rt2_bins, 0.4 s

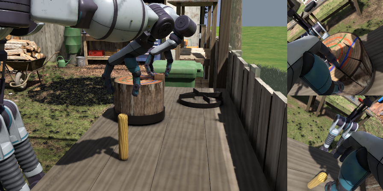R 514 -321 1107, 0 0 -100, -91 40 0, 71, tips 21 13 153, 30 103 154, 5 104 154. L 674 134 1080, -1 -2 -100, 100 -10 -1, 43, tips 22 -25 153, 31 -85 154, 5 -92 155. Base. Camera 563 -1286 1344, 2 97 -26, 100 -2 -1

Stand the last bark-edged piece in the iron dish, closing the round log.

0 128 128 128 128 128 128 103 128 128 128 128 128 128 128 128 128 126 128 120 128 124 128 194 127 128 128 128 128 128 128 128 128 128 128 128
